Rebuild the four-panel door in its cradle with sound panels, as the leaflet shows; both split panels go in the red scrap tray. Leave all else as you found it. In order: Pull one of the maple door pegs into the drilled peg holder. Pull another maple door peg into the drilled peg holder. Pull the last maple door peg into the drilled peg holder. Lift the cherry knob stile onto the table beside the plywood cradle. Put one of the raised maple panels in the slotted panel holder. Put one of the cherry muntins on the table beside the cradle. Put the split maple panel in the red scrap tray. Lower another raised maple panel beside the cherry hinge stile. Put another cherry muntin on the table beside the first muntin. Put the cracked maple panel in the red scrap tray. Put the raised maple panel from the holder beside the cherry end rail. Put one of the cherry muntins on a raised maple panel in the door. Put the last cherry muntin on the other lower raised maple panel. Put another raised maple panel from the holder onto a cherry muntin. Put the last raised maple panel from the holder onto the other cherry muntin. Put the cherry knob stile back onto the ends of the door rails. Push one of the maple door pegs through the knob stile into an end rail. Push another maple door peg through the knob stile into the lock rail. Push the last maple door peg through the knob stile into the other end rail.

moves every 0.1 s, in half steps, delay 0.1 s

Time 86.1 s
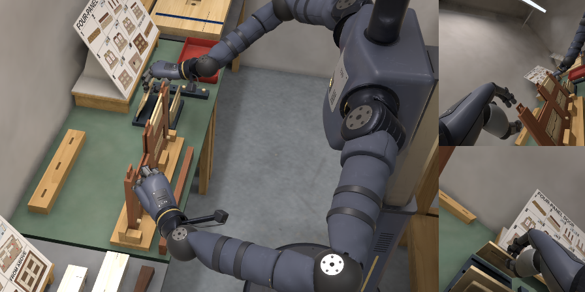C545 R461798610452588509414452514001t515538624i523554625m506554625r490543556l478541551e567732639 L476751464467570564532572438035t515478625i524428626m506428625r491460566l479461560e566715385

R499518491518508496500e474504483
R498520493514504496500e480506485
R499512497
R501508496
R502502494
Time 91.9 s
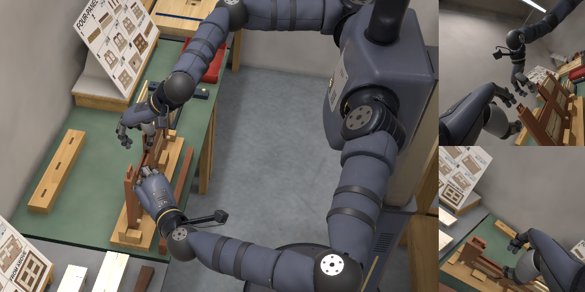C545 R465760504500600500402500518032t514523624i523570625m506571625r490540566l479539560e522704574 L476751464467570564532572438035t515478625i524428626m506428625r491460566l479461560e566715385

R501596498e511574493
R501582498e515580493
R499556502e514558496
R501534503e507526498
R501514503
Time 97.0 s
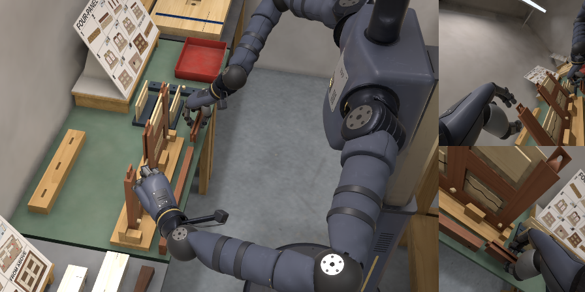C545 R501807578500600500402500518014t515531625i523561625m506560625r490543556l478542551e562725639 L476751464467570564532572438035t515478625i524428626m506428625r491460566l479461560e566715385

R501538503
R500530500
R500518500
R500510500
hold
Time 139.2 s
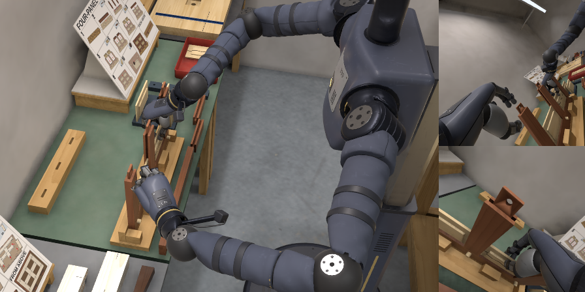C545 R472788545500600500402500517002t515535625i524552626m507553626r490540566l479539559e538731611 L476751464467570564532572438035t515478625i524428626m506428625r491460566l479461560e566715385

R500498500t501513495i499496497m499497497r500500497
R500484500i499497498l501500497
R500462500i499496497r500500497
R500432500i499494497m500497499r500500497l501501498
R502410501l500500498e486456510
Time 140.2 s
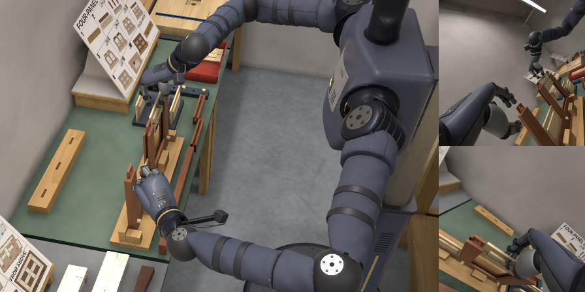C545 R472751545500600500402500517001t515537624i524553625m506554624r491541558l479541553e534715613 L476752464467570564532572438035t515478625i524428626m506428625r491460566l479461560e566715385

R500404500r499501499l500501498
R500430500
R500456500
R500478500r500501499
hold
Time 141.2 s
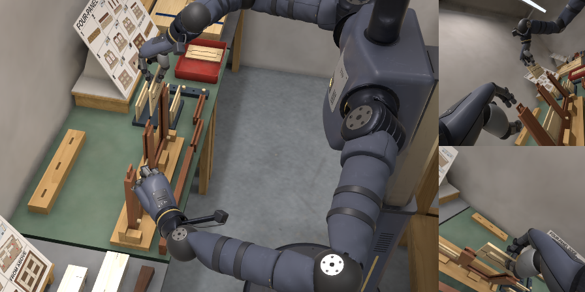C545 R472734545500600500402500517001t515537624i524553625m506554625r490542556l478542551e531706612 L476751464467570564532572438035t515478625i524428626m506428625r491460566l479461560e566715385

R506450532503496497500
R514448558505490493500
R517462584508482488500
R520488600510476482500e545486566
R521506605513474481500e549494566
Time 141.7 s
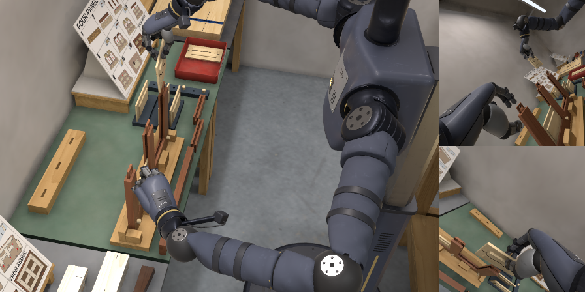C545 R475724560506600505400506508001t515537624i524553625m506554625r490542556l478542551e535701619 L476751464467569564532572438035t515478625i524428626m506428625r491460566l479461560e566715385

R521518603513472481500e549500559
R520526600514470479500e549504553
R519528598515470480500
R521534598515470482500
R521540598514472479500
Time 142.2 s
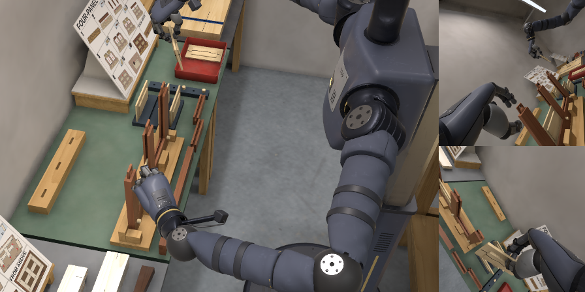C545 R482731591522595524406527480001t515537624i524553625m506554625r490542556l478542551e551701637 L476751464467570564532572438035t515478625i524428626m506428625r491460566l479461560e566715385

R522540596514472479500
R520544594515470482500
R520544594515470482500
R520546594515470480500
R520548594515470480500
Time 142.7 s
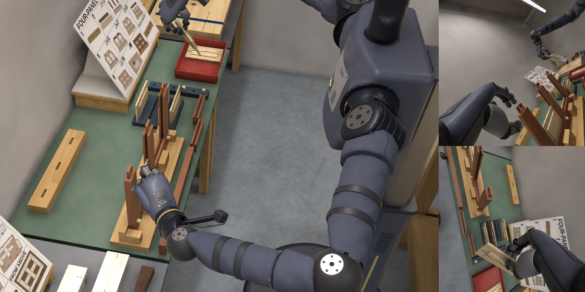C545 R488741616529587541419545462001t515537624i524553625m506554625r490542556l478542551e560703643 L476751464467570564532572438035t515478625i524428626m506428625r491460566l479461560e566715385

R521550592513472481500e526502516
R522552590513472481500t502511497i498494498r500501499e525504513
R522552590515470482500e519504511
R522554590515470480500
R522556590515470480500
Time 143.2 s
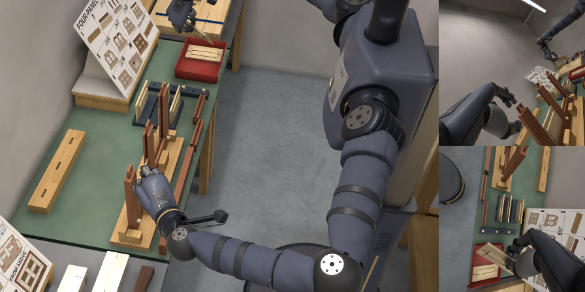C545 R495757644530573561445566449001t515537624i524553625m506554625r490543556l478542551e567706647 L476752464467570564532572438035t515478625i524428626m506428625r491460566l479461560e566715385

R521558586515470482500
R521560586515470482500
R521562586513470481500
R522566584513470481500
R521568581515472482500
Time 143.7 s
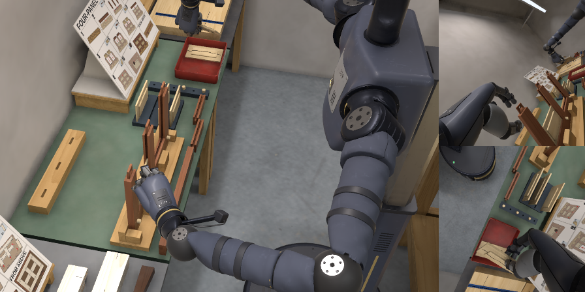C545 R500774669523559577473580447001t515537624i524553626m506554625r490543556l478542551e569710647 L476751464467570564532572438035t515478625i524428626m506428625r491460566l479461560e566715385

R518570576514474484500
R516574569511478487500
R514574558507484492500
R511562536504492495500e484522486
R504550514
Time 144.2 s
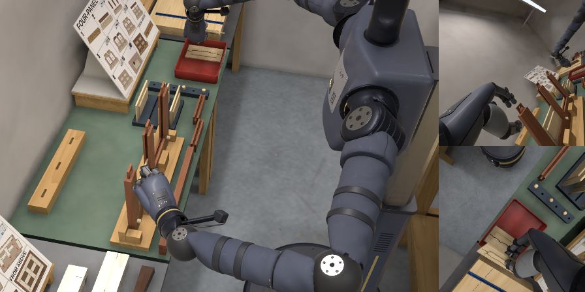C545 R505793686515550585492587451001t515537624i524553626m506554625r490543556l478542551e566717644 L476751464467570564532572438035t515478625i524428626m506428625r491460566l479461560e566715385

R499536504
R501524498
R501510498
hold
hold
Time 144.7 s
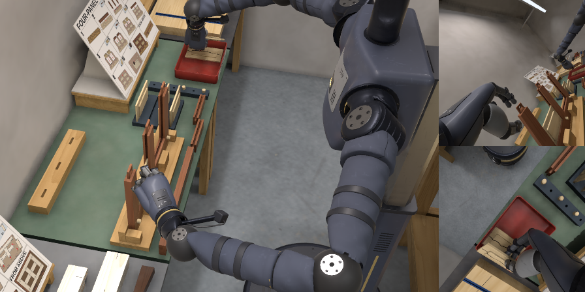C545 R504799687515550585492587451001t515537624i524553626m506554625r490543556l478542551e565720642 L476752464467570564532572438035t515478625i524428626m506428625r491460566l479461560e566715385

hold
R501516498503498503500
R501534498507496505500
R501544498
R501546498
R498538499
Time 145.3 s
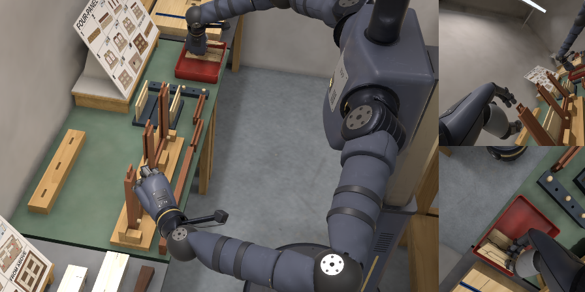C545 R505806687513548587491588453001t515537624i524553625m506554625r490543556l478542551e563725640 L476751464467570564532572438035t515478625i524428626m506428625r491460566l479461560e566715385

R500524500
R501510498
hold
hold
hold
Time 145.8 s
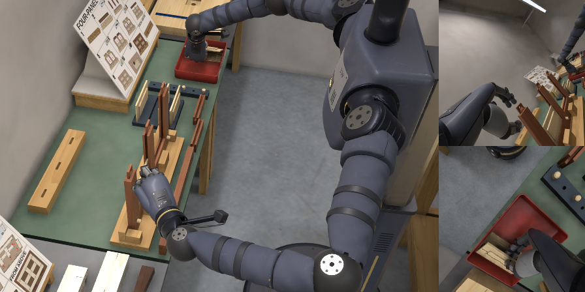C545 R504811687512548587491588453001t515537624i524553626m506554625r490543556l478542551e562727638 L476751464467570564532572438035t515478625i524428626m506428625r491460566l479461560e566715385

R500500500t501508497i498495498m500498499
R499500497t500503499i499498499m500499499
Rt500499500i500501500m500501500
R499500496t500498500i501502500m500502500
R500502494t500497500i500503500m500504500
R500502489t500496500i500504500m500504500
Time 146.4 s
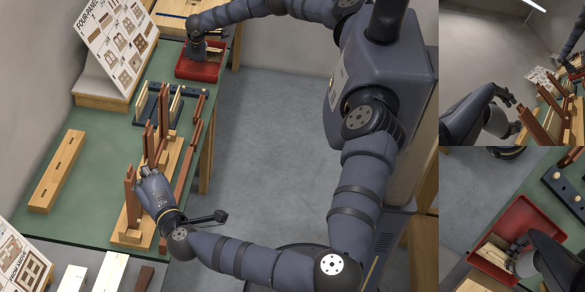C545 R504811686512548587491588453004t515535624i524555626m506555625r490543556l478542551e562727638 L476751464467570564532572438035t515478625i524428626m506428625r491460566l479461560e566715385

R497498484t500494500i500509500m500508500r500498504l500499504
R498494482i500508499r500499503l500499503
R498492480r500498507l501498506
R498484480i500502500r500499504l500499503
R496462480l500500503
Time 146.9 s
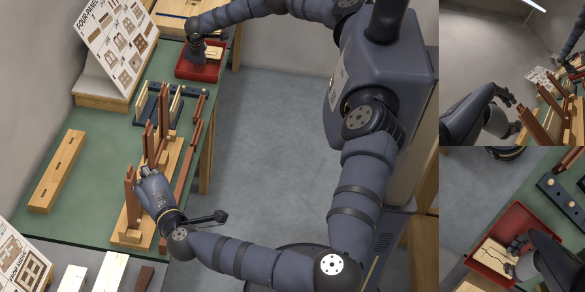C545 R504810681512548587491588453020t515529624i524565625m506564625r490541561l479540555e563725639 L476751464467570564532572438035t515478625i524428626m506428625r491460566l479461560e566715385

R495440479499502502500r500500502l500500502
R488422468496508505500r500500502e512460521
R479416457492516510500r500500502l500500502e503460516
R471430454489522513500r500500502l500500501e494468506
R468448457486528516500r500500502e492482499
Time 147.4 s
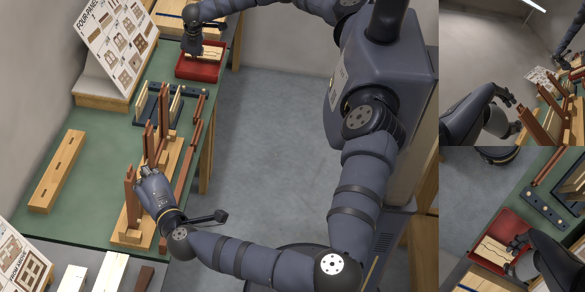C545 R500792672516552584482585451020t515529624i524565625m506564625r490540564l478540559e566716644 L477751464467570564532572438035t515478625i524428626m506428625r491460566l479461560e566715385

R466460457485530520500l501499501
R466464457485530520500
R466466457485530518500
R465468454485530518500
R465472454485528520500
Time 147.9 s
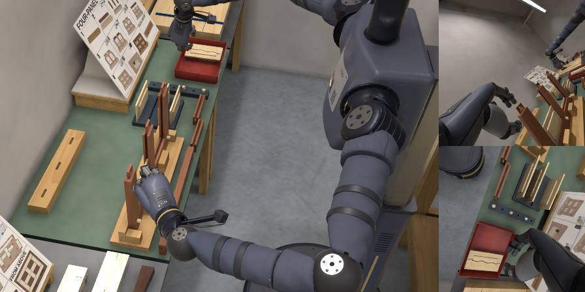C545 R492782661526565571456574449020t515529624i524565625m506564625r490540566l479539560e563714643 L476751464467570564532572438035t515478625i524428626m506428625r491460566l479461560e566715385

R463474453486528521500
R463476453486530521500
R463478453485530520500
R463482453485528520500
R462484451485528520500
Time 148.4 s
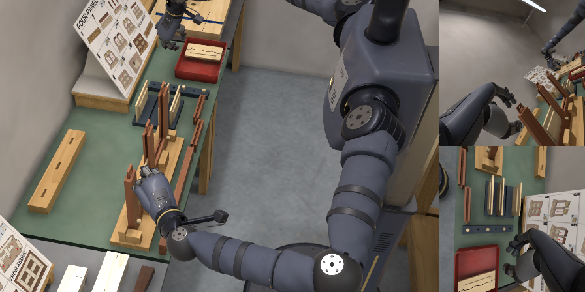C545 R482776648530579553430556456020t515529624i524565625m506564625r490540566l479539560e561714641 L476751464467570564532572438035t515478625i524428626m506428625r491460566l479461560e566715385

R462488451485528518500
R462490451485530518500
R464494451485530520500e492504493
R464496451486528521500e494504494
R463500453486528521500e493510491
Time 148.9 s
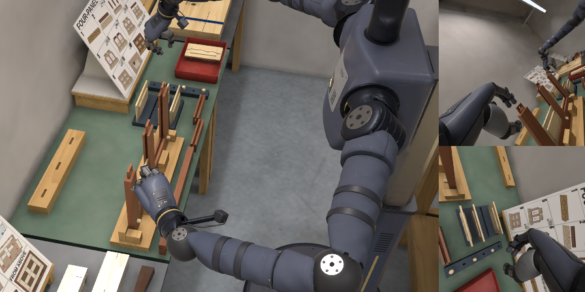C545 R470773632525592531410534474020t515529624i524565625m506564625r490540566l479539560e557715639 L476751464467570564532572438035t515478625i524428626m506428625r491460566l479461560e566715385

R462506451485528520500e491514489
R464514451485530520500e489516488
R467520455485530520500
R468528457485528520500
R471538460486528521500
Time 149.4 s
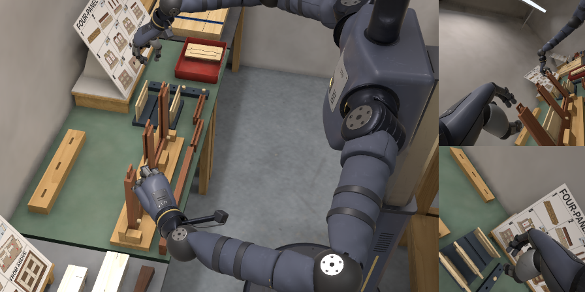C545 R461776619515598513401515495020t515529624i524565625m506564625r490540566l479539560e555719636 L476752464467570564532572438035t515478625i524428626m506428625r491460566l479461560e566715385

R477554469487528519500
R483566475488524517500
R490562486492516512500
R496550494
R498532499499502502500
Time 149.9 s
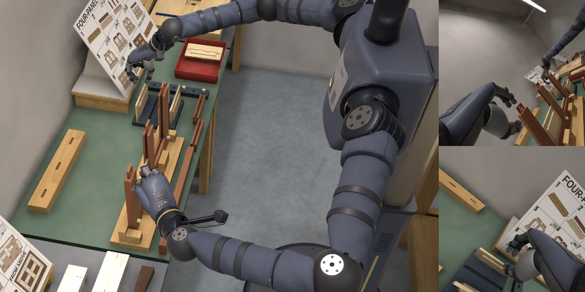C545 R454792611500600500401500517020t515529624i524565625m506564625r490540566l479539560e554730630 L476751464467570564532572438035t515478625i524428626m506428625r491460566l479461560e566715385

R502518501
R502506501
hold
R500500500
hold
R500502500
R500510500
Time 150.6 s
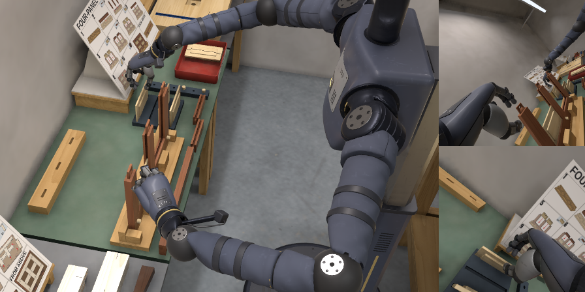C545 R454796611500600500402500517020t515529624i524565625m506564625r490540566l479539560e554731630 L476751464467570564532572438035t515478625i524428626m506428625r491460566l479461560e566715385

R501520498
R501528498
R501532498
R500528500
R501518503
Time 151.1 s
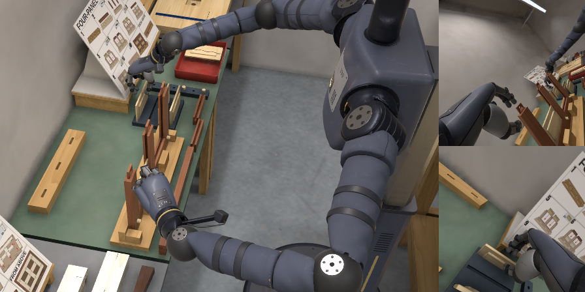C545 R454801610500600500402500517020t515529624i524565625m506564625r490540566l479539560e554733628 L476751464467570564532572438035t515478625i524428626m506428625r491460566l479461560e566715385

R500508500
hold
hold
hold
Rt500504500i500495500m500496500
R502500501
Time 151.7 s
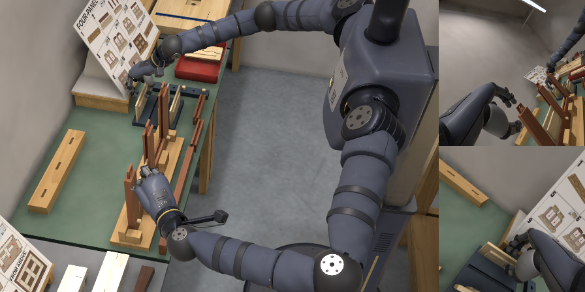C545 R454804611500600500402500517020t515529624i524565625m506564625r490540566l479539560e553734627 L476751464467570564532572438035t515478625i524428626m506428625r491460566l479461560e566715385

Rt500504500i500495500
Rt500504500i499494500m500496500
R500500500t500504500i500495500m500496500
Rt500504500i500494499m500496500
Rt500504500i500494499m500496500
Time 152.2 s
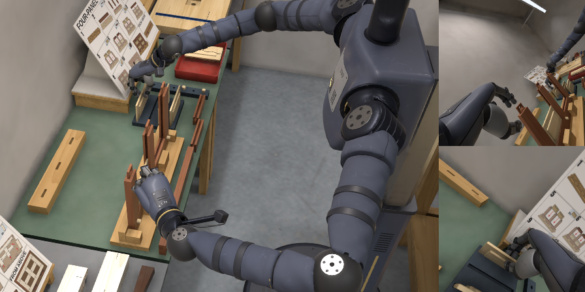C545 R454804611500600500402500517005t515536624i524555625m506557625r490540566l479539560e554734627 L476751464467570564532572438035t515478625i524428626m506428625r491460566l479461560e566715385

Rt500504500i500495500m500496500
Rt500499500i499500500m500496500
Rt500502499i499499499m500498500
Rt500507498i499497498m500499499r500500499l500500499
Rt501512496i499495498m500498498r500500497l500500498
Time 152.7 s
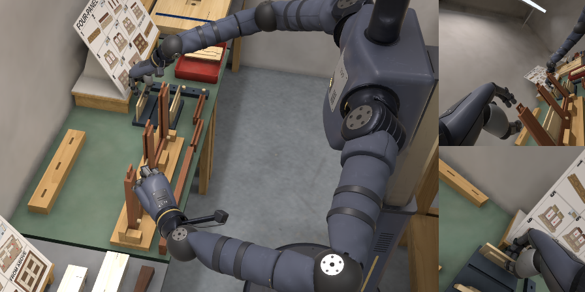C545 R454804611500600500402500517003t515535625i524554625m506554625r490540566l479539560e554734627 L476751464467570564532572438035t515478625i524428626m506428625r491460566l479461560e566715385

Rt501514496i499494498m500496498l501500497
Rt501512496r500500497
R500492500i498493498r500500497l501501497e497490503
R500476500m499495498r500500497
R500464500r500500497l500500498
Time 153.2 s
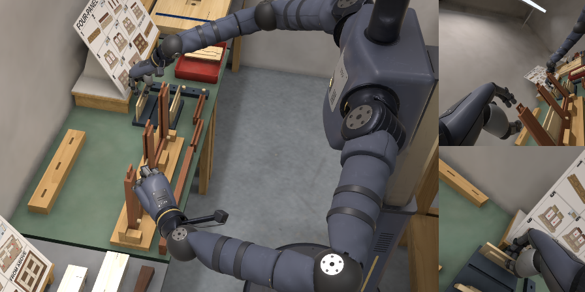C545 R454803611500600500402500517001t515538624i524554626m507554625r490540562l479539556e553734627 L476751464467570564532572438035t515478625i524428626m506428625r491460566l479461560e566715385

R500464500r500500497l500500498
R500474500
R500486500m500495497r500501497l500501498
hold
hold
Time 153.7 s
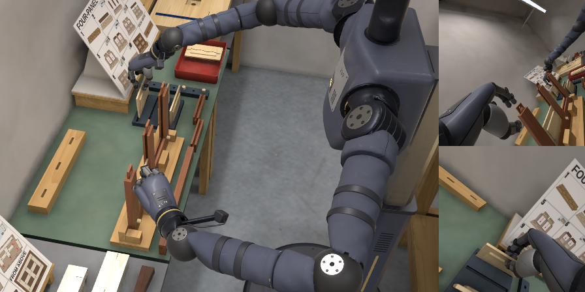C545 R454796611500600500402500517001t515538624i524553626m506554625r491541558l479540553e554731630 L476751464467570564532572438035t515478625i524428626m506428625r491460566l479461560e566715385

Rr499501499l500501499
R501490498
R501474496
R506448489501500503500r500501499l500501499
R512424479501500509500
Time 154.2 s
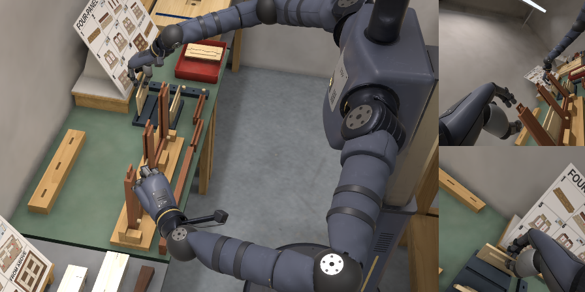C545 R455790610499600500402499517001t515538624i524553626m506554625r490542556l478541551e555729631 L476752464467570564532572438035t515478625i524428626m506428625r491460566l479461560e566715385

R516410465502502513500
R522404455503502516500e518472527
R525404447502500518500
R526408443502502520500
R525410439502502520500
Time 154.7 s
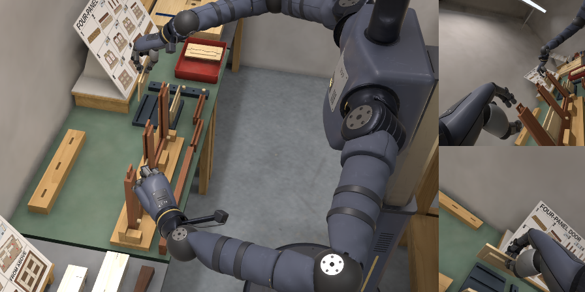C545 R460765597483598503403482519001t515538624i524553626m506554625r490542556l478542551e559723637 L476751464467570564532572438035t515478625i524428626m506428625r491460566l479461560e566715385

R529414436502500518500
R530416432502500518500
R531420428504502518500
R532424426504502520500e471490481
R534430421502500520500
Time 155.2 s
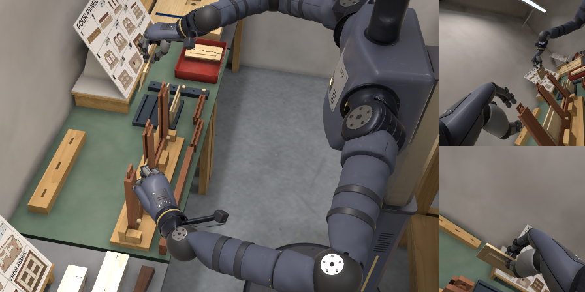C545 R466744581466594506408466519001t515538624i524553626m506554625r490542556l478542551e556722636 L476751464467570564532572438035t515478625i524428626m506428625r491460566l479461560e566715385

R535436417502500518500
R537442411504502518500
R538456407504502518500
R540472402504500518500e446506430
R537498411503500516500e455512434
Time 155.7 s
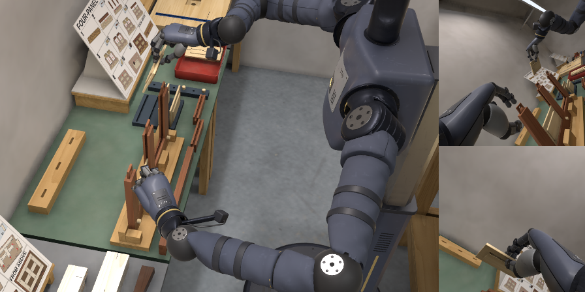C545 R476729557450586509416449519001t515538624i524553626m506554625r490542556l478542551e544722625 L476751464467570564532572438035t515478625i524428626m506428625r491460566l479461560e566715385

R530528432500500511500e474524447
R519546458500500506500e491530465
R508540484e501522484
R501526498e505512498
R499510502
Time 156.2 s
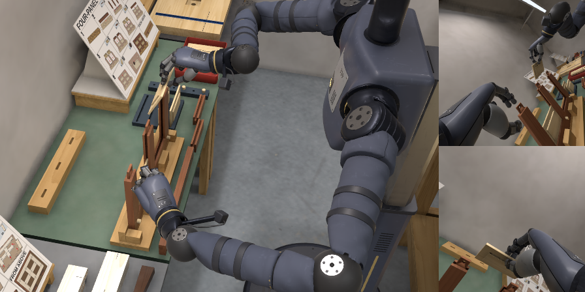C545 R481736544443582510420443519001t515538624i524553626m506554625r490542556l478542551e538728613 L476751464467570564532572438035t515478625i524428626m506428625r491460566l479461560e566715385

hold
hold
hold
hold
R502504501499500502500
R504506501499500504500
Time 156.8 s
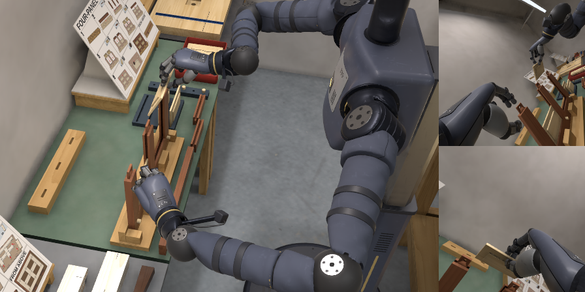C545 R481737544443582510420443518001t515538624i524553626m506554625r490542556l478542551e539728613 L476751464467570564532572438035t515478625i524428626m506428625r491460566l479461560e566715385

R504508501499498504500
R502510501497498503500
R500520500
R500532500
R500532500
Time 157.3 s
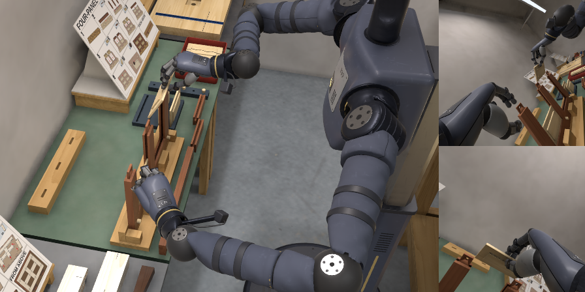C545 R481740544441581508422441519001t515538624i524553626m506554625r490542556l478542551e541730615 L476751464467570564532572438035t515478625i524428626m506428625r491460566l479461560e566715385

R500522500
R502516501t502510497i499495498m499494497r500501500
R501512503
R500506500
R501502498
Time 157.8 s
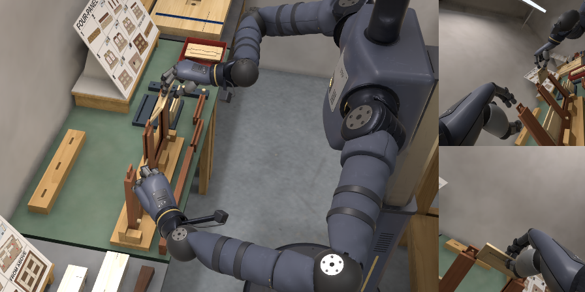C545 R481746544441581508422441519001t515537624i524553626m506554625r490543556l478542551e543734615 L476751464467570564532572438035t515478625i524428626m506428625r491460566l479461560e566715385

R505502498
R506500500e497494501
R504498501499500496500
R500494500498500489500
R494492500496500480500
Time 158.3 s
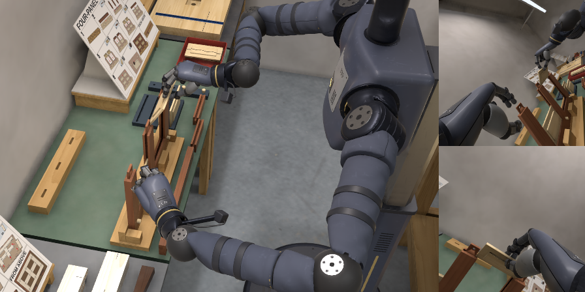C545 R482747544443582507420443519001t515537624i524553626m506554625r490543556l478542551e542732615 L476751464467570564532572438035t515478625i524428626m506428625r491460566l479461560e566715385

R489490502497500473500
R482490504495500471500
R477490505495500471500
R475492504495500471500
R475496504495500473500
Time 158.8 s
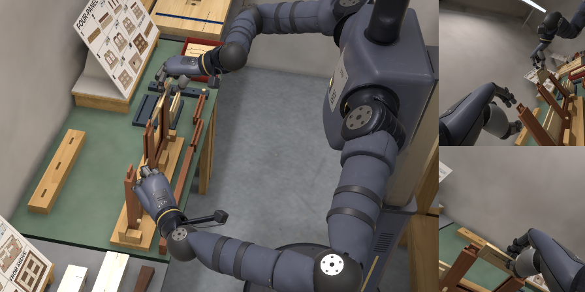C545 R479745544463593504409463521001t515537624i524553626m506554625r490543556l478542551e539729613 L476751464467570564532572438035t515478625i524428626m506428625r491460566l479461560e566715385

R475498504496500475500e486480491
R477498505497500478500
R480500504496500482500
R484502503496500486500
R491502501
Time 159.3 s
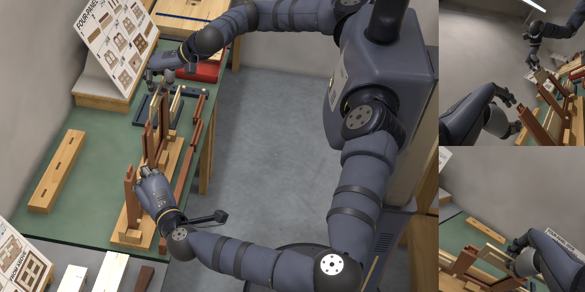C545 R473745545486599500403486522001t515537624i524553626m506554625r490543556l478542551e536725611 L476751464467570564532572438035t515478625i524428626m506428625r491460566l479461560e566715385

R497500501
Rt500510497
hold
R500502500
R500516500
